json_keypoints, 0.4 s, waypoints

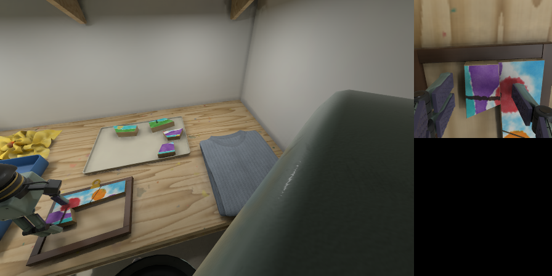R 627 115 47, 0 0 -100, 85 -53 0, 68. Base. Camera 212 -60 489, 49 -53 -69, -73 -68 0
{"arm": {"points": [626.8, 115.1, 167.4, 589.5, 138.4, 47.3, 664.2, 91.2, 47.4]}, "base": [0.0, 0.0, 0.000]}

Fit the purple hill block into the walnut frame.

{"arm": {"points": [617.7, 79.3, 226.3, 591.9, 101.5, 103.0, 665.8, 53.8, 110.6]}, "base": [0.0, 0.1, 0.000]}
